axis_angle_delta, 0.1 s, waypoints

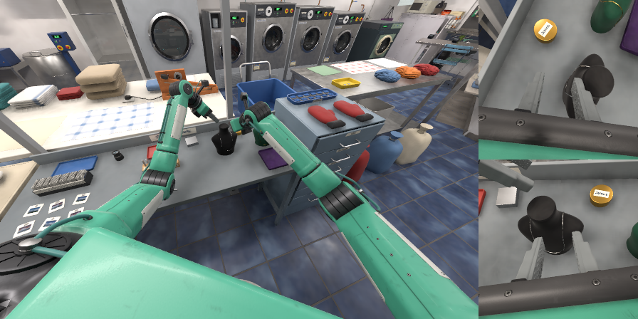R 717 225 1029, 47 56 -69, 76 -65 -1, 37. L 771 349 1028, 47 -39 -79, -65 -76 -1, 37. Camera 134 26 1457, 67 20 -72, 29 -96 0

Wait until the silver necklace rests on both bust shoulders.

right position: -0.8 -1.7 1.7; rotation: 0.30 -0.30 -0.91 0.3; gripper: 3.9
left position: -0.9 1.1 2.6; rotation: -0.69 -0.69 -0.21 0.4; gripper: 3.9
